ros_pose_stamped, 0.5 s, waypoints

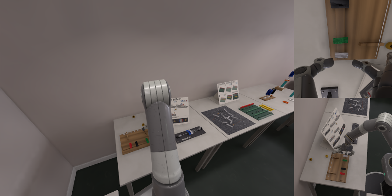R 500 -187 68, 7 -2 -100, 98 -18 7, 50, tips 0 -37 159, 30 124 157, 0 36 161, -30 125 157. Camera 19 116 850, 75 -38 -55, -45 -89 0
pose: {position: {x: 0.4998, y: -0.1870, z: 0.0679}, orientation: {x: 0.768, y: 0.640, z: 0.021, w: 0.029}}
gripper: {position: 0.0498}
thumb: {thumb_x: 0.0000, thumb_y: -0.0373, thumb_z: 0.1593}
index: {index_x: 0.0303, index_y: 0.1244, index_z: 0.1569}
middle: {middle_x: 0.0000, middle_y: 0.0358, middle_z: 0.1614}
ring: {ring_x: -0.0303, ring_y: 0.1247, ring_z: 0.1569}

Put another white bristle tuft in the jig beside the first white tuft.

pose: {position: {x: 0.4988, y: -0.1861, z: 0.0284}, orientation: {x: 0.765, y: 0.643, z: 0.025, w: 0.027}}
gripper: {position: 0.0499}
thumb: {thumb_x: 0.0000, thumb_y: -0.0375, thumb_z: 0.1592}
index: {index_x: 0.0303, index_y: 0.1245, index_z: 0.1568}
middle: {middle_x: 0.0000, middle_y: 0.0359, middle_z: 0.1613}
ring: {ring_x: -0.0303, ring_y: 0.1246, ring_z: 0.1576}
